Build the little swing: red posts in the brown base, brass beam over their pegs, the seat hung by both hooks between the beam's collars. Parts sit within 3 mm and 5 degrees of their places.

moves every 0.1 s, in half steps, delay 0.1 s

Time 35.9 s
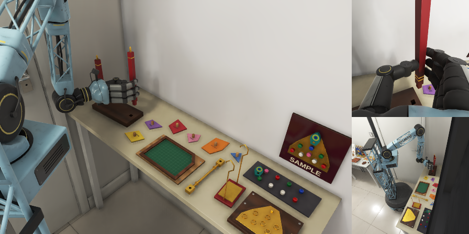C538 R454673534588501548548499412018t500509662i530541678m500550679r470546679e405555503

R473546496517510501500e439562521
R490542499e457550514
R502532499e487534509
R503522501e496520505
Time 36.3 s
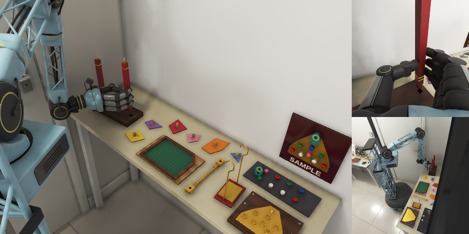C538 R450682533591497542542508410018t500509662i530541678m500550679r470546679e396567508

hold
hold
R502500499
hold
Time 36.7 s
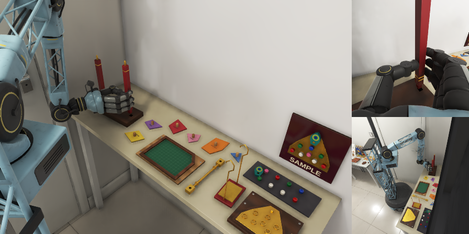C538 R450683533591497542542508410018t500509662i530541678m500550679r470546679e395570508

hold
hold
R503506498
R505512497497500499500
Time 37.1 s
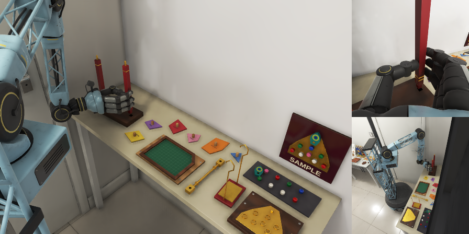C538 R450684533590497542543508410018t500509662i530541678m500550679r470546679e396570508

R505514497
R502510499
R500508500
R500508500
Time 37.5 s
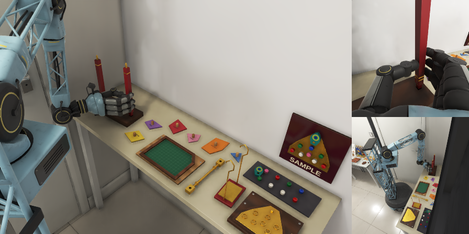C538 R451686533591497542543507410018t500509662i530541678m500550679r470546679e396572509

R500508500
R499506498
R499504498
hold
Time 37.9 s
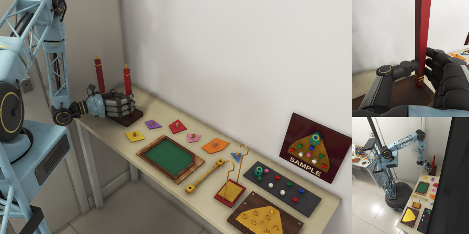C538 R451688533591497542543507410018t500509662i530541678m500550679r470546679e396574509

hold
hold
R500508500
R500516500
R500520500
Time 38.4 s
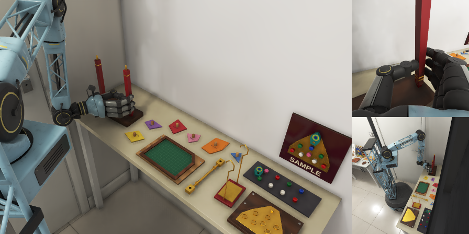C538 R451689532591498542543507410018t500509662i530541678m500550679r470545679e396575509

R500516500
hold
hold
Rt500505497i500494499r500494499
Rt500493507i500504502m500506502r500506502
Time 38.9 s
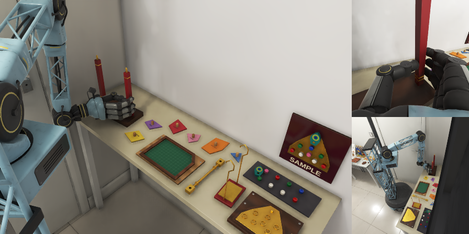C538 R451692533590497542543507410018t500509662i530541678m500550679r470545679e396578510

Rt500458521i500530503m500519502r500532501
Rt500423521i500566489m500529501r500557492
Rt500409507i500566483m500531498r500569477
R502500499t500436498i500551477m500523497r500546479
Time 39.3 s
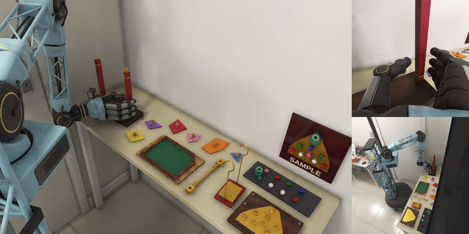C538 R451692533590498542543507410067t500477681i530572681m500567682r470575681e396578510

Rt500463492i500521488m500513497
Rt500480493i500511492r500509492
Rt500489495i500506495
Rt500494497
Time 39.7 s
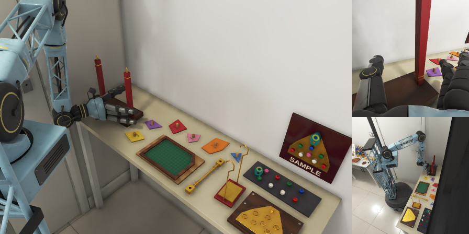C538 R451692532591498542543507410152t500413679i530620661m500590678r470621660e396578510

Rr500501499
hold
hold
hold
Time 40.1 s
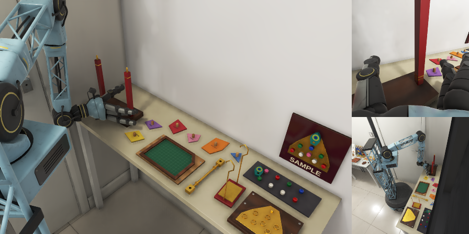C538 R451692532590498542543507410152t500408676i530625657m500590678r470624657e396578510

hold
hold
hold
hold
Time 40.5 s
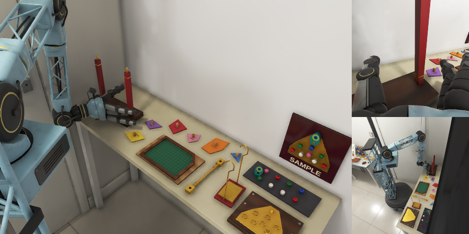C538 R451692532590498542543507410152t500407676i530625657m500591678r470624657e396578510

hold
hold
hold
hold
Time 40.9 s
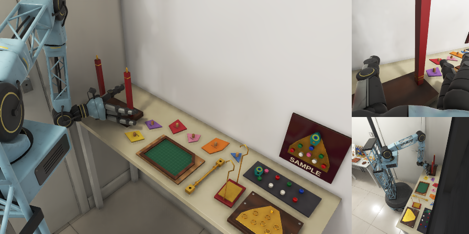C538 R451692532590498542543507410152t500407676i530625657m500591678r470624657e396578510

hold
hold
R494492480t500503500m500497500
R489484457t500507500m500494500e469486496
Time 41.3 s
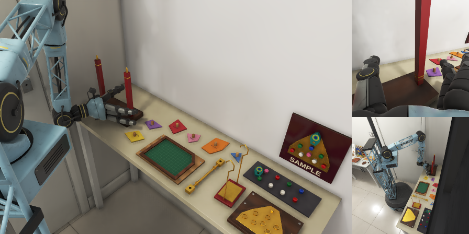C538 R451692532591498542543507410152t500407676i530625657m500590678r470624657e396578510

R483476434t500509500m500491500e443480494
R480472422500500500500t500510500m500490500
R478470416501502502500t500510500m500490500e495480496
R481470417505506504500t500509500m500490500e515482497
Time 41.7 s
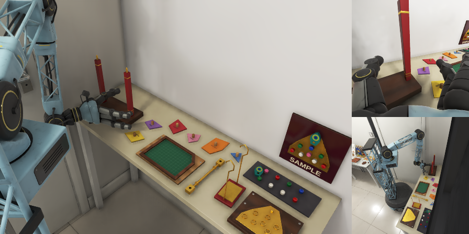C538 R447687518590498543543507410137t500418676i530625657m500579679r470624657e388574509

R488476431510514508500t500507500m500490500e522476497
R494484447516524513500t500506499m500489499e530474495
R502488456521528517500t500506499m500489499
R508488461522528519500t500507500m500489500
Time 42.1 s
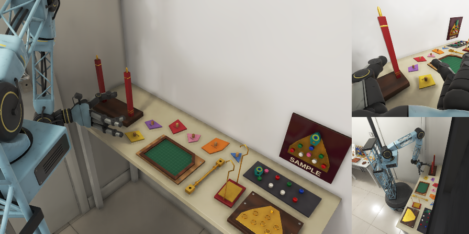C538 R445682504594502533532518407116t500427676i530625657m500566678r470624657e392570508

R512488463520528520500t500508500m500489500
R516490466519528518500t500508500m500489500
R520490465519528518500t500509500m500489500
R523490466520528520500t500509500m500489495
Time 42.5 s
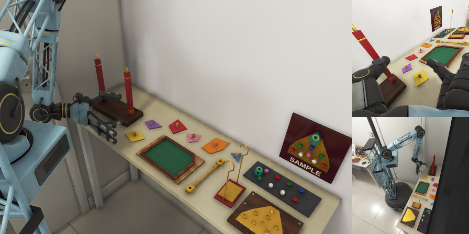C538 R447680496598512515510535407095t500435676i530625657m500553678r470624657e401561506

R527488468520528520500t500509500m500488490
R531490467519528518500t500509500m500489486
R535490470519528518500t500509500m500493490
R538490468519526518500t500509498m500496493
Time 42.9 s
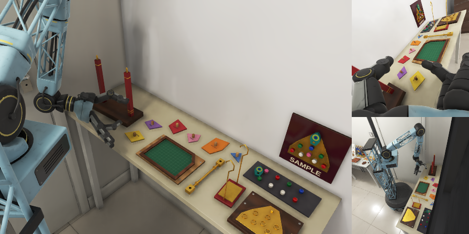C538 R453678489597524498486548413069t500445676i530625657m500537666r470624657e413551501

R541490468520526520500t500510493m500497496
R544490469520526520500t500511488m500498497e575444453
R548490471520528520500t500511484e575442446
R551492471519528518500t500510491m500498499e572444443
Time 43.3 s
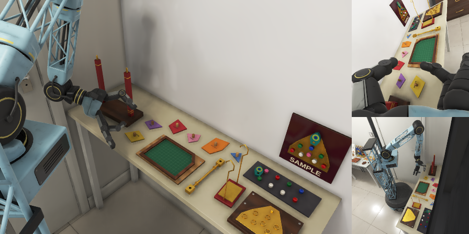C538 R461677482591539485464557426052t500458668i530625657m500533660r470624657e427540493

R551492471519526518500t500508500i500495504m500489496r500497503
R553492472520526520500t500497501i500500501m500501500r500501500
R557492470520526520500t500499497i500501499m500503501
R558494472520526520500t500498497r500501499
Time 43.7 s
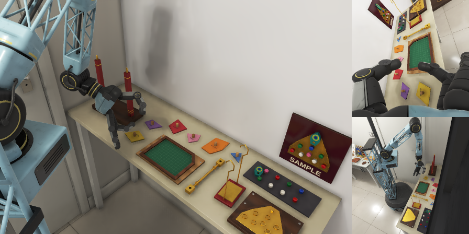C538 R472676476580554475442560445042t500465662i530623658m500529659r470624657e441528480

R558496472520526520500t500500498
R561496472520526520500t500500499
R562496471519526518500
R561498472519526518500e552464418
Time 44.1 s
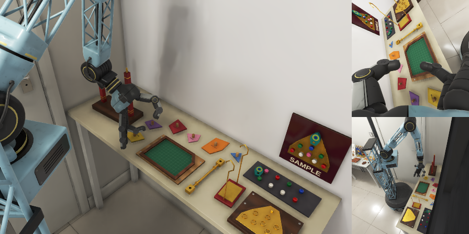C538 R484675470567568469426558466046t500464659i530624657m500533660r470624657e453518464

R562500474520526520500e550470417
R563500473520526520500e547472419
R563502473522526519500
R562504474522526519500
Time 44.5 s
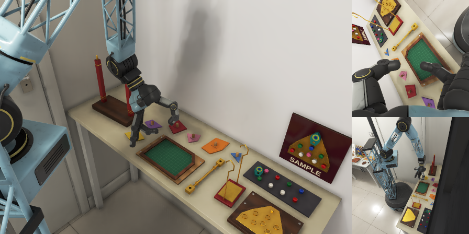C538 R496676464550581469414550490046t500464658i530625657m500533660r470624657e463512448

R562506474520526520500
R561506472519526518500
R559510473521526517500
R559512473522526519500
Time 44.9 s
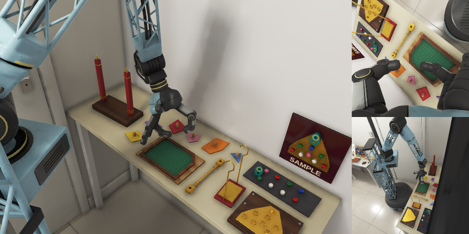C538 R509677458533591473408537514046t500464658i530625657m500533660r470624657e471509433

R556514473522526519500
R556516473522524519500e557522412
R552518473520524520500e561528407
R550522470520526520500e560536406
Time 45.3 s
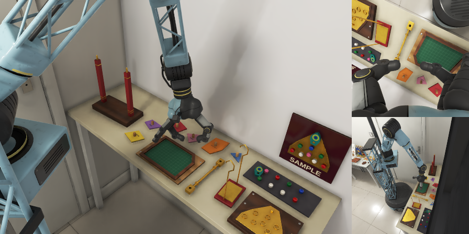C538 R520681453516597483409521536046t500464658i530625657m500533660r470624657e482512416

R545524470521526517500e556540403
R542528473521526517500e555548402
R537530473522526519500
R535534472522526519500
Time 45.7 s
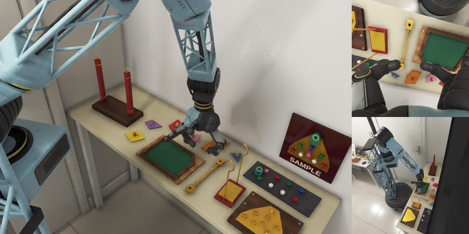C538 R529686448500600496416502555046t500464658i530625657m500533660r470624657e494520396

R528544474518524517500
R521554477516520513500
R511556488511512510500
R504548495
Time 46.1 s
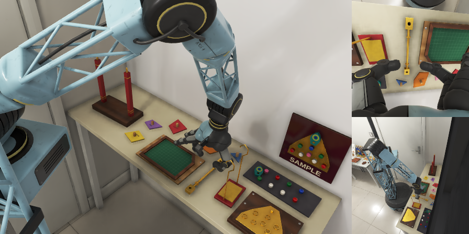C538 R534694444490599508426487566046t500464658i530625657m500533660r470624657e504533379

R498534501
R497522502
hold
hold
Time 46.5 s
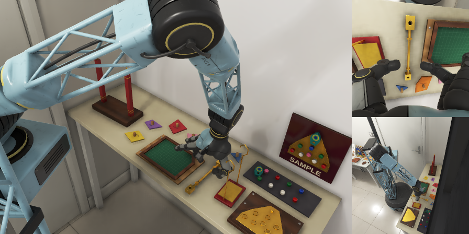C538 R534702443488599511428484567046t500464658i530625657m500533660r470624657e508540377

hold
R500500500
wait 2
R498514504m500498500
R496528505t500504500m500495500
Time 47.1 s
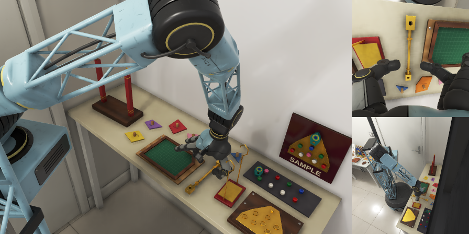C538 R534702443488599511428484567046t500464658i530625657m500533660r470624657e508540378

R494534506t500507500m500491500
R495530503t500510500m500489500
R497526502t500511500m500490500
R498522501t500510500m500495500
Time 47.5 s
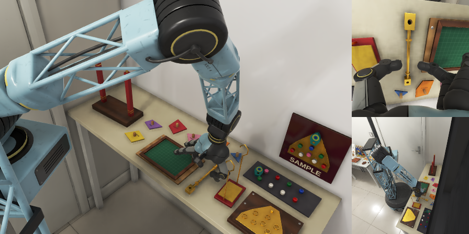C538 R534708444488599511428484567036t500468658i530625657m500527660r470624657e510544380

R498520501t500499499m500498499
R498518501t500503497i500496504m500489495r500496504
R498518501t500499499i500501500m500498500r500501500
R500514500t500503500
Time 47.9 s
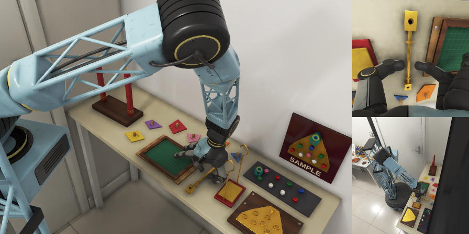C538 R533713444488599511428484567021t500476658i530625657m500520660r470624657e511547382

R500508500t500504499i500499500m500497499r500499500
Rt500509496i500495504m500487493r500496504
Rt500501501i500503497m500502501r500503498
Ri500505496r500505496
